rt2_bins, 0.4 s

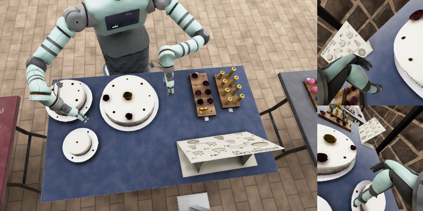R 550 -363 194, -7 11 -99, 81 59 1, 81, tips 13 -10 103, 18 89 104, 3 90 105. L 542 109 136, 0 -1 -100, -100 4 -1, 54, tips 13 -6 105, 18 -72 106, 3 -73 106. Base. Camera 991 -172 1117, -35 19 -92, 37 93 5

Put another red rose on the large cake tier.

0 128 128 128 128 128 128 0 128 128 128 128 128 128 128 128 128 146 203 119 128 129 172 84 128 128 128 128 128 128 128 128 128 128 128 128
